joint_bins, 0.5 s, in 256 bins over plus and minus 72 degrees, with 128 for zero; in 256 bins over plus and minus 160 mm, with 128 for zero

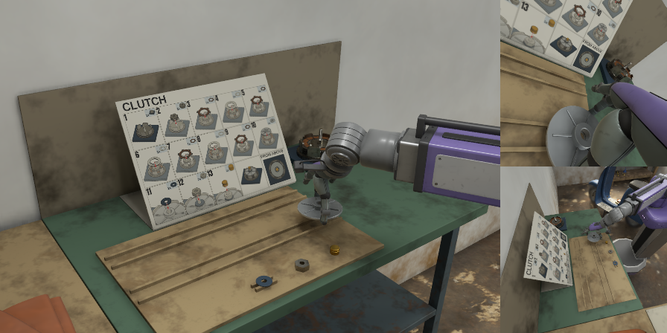R joints -34 88 17 -33 -68 63, 575 256 66, 3 -1 -100, 93 -35 3, 93, tips 15 -13 120, 25 129 104, 4 95 125, -15 126 108, -32 110 93. Torso joints 638. Base. Camera -258 863 656, 80 -42 -44, -46 -89 1

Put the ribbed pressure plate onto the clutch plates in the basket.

131 130 131 129 128 124 255 128 128 128 128 128 128 128 128 128 128 128 128 128 128 128 128 128 128 128
